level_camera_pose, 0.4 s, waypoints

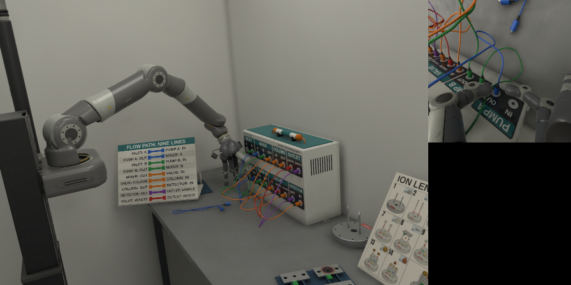R 72 589 1666, 38 85 -36, -45 51 73, 23, tips 0 -26 157, 30 125 157, 0 20 160, -30 124 158. Base. Camera 689, -3 25 97, 99 11 0
R518647667538585464455551573023t500500500i500500500m500500500r500500500 B500500500

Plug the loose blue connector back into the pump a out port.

R506630666539585464455552573021t500502501r500502499
